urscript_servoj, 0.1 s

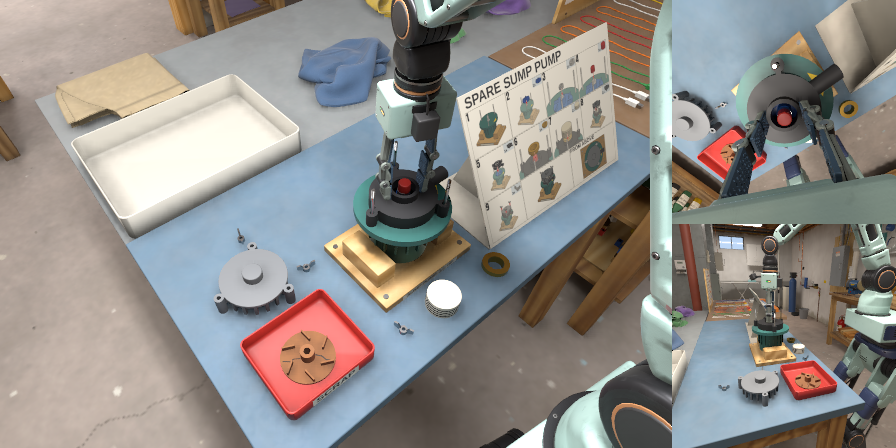R joints 4 23 -4 108 3 49 4, 489 -62 186, 1 0 -100, -24 -97 0, 50. Torso joints 398. Base. Camera 65 292 724, 57 -30 -76, -50 -87 -3
servoj([0.0766, 0.4096, -0.0733, 1.8774, 0.0437, 0.8467, 0.0671])
rq_move(162)
set_torso([0.398])
set_base([0.000, 0.000, 0.0000])

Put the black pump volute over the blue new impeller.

servoj([0.0736, 0.4090, -0.0748, 1.8776, 0.0399, 0.8478, 0.0710])
rq_move(185)
